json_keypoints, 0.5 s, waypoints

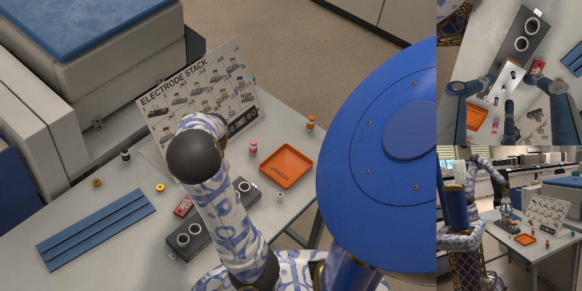R 128 -306 990, 1 3 -100, 65 -76 -2, 57, tips 0 -37 147, 31 18 146, -31 18 147. Base. Camera 173 466 2111, -5 -64 -77, -100 8 0
{"arm": {"points": [126.7, -309.7, 1110.2, 102.7, -277.0, 990.9, 152.5, -335.2, 989.6], "thumb": [0.0, -36.6, 146.7], "index": [31.1, 18.2, 146.5], "middle": [-31.4, 18.4, 146.8]}, "base": [0.0, 0.0, 0.000]}

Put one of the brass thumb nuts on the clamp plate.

{"arm": {"points": [164.9, -332.7, 1160.2, 146.5, -306.4, 1040.8, 185.4, -351.9, 1039.7], "thumb": [0.0, -28.2, 146.7], "index": [24.8, 14.6, 146.4], "middle": [-23.7, 13.6, 146.8]}, "base": [0.1, 0.2, 0.000]}
